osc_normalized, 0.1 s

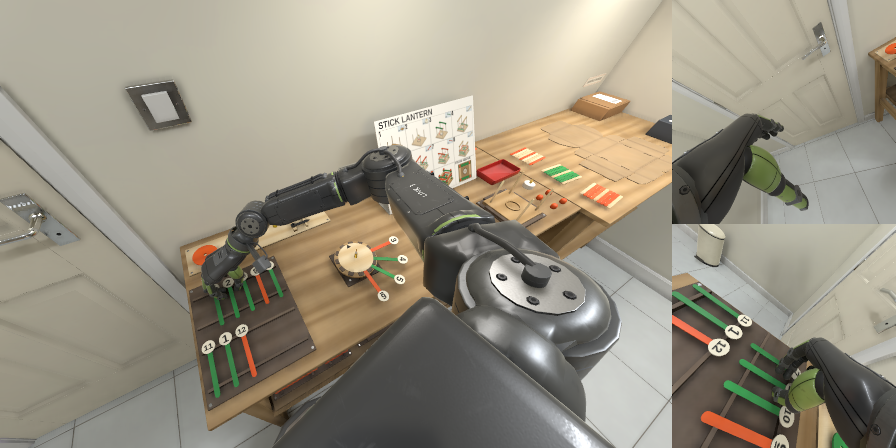R 481 -44 27, 1 6 -100, 23 97 6, 18, tips 15 30 125, 24 63 125, 6 63 125, -10 40 66, -22 39 59. L 325 494 344, 0 0 -100, -100 0 0, 96, tips 15 12 123, 21 -106 124, 4 -106 125, -13 -107 122, -28 -104 102. Base. Head -41 48. Camera 81 -50 605, 50 -44 -74, -66 -75 0

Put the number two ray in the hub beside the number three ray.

[0.000, 0.000, -0.036, 0.000, 0.000, 0.000, 0.61, 0.000, 0.000, 0.000, 0.000, 0.000, 0.000, 0.000, 0.000, 0.000, 0.000, 0.000, 0.000, 0.000, 0.000, 0.000, 0.000, 0.000, 0.000, 0.000, 0.000, 0.000, -1.00, 0.000, 0.000, 0.000, 0.000, 0.000, 0.000, 0.000, 0.000, 0.000, 0.000, 0.000, 0.000, 0.000, 0.000, 0.000, 0.000, 0.000, 0.000, 0.000, 0.000]
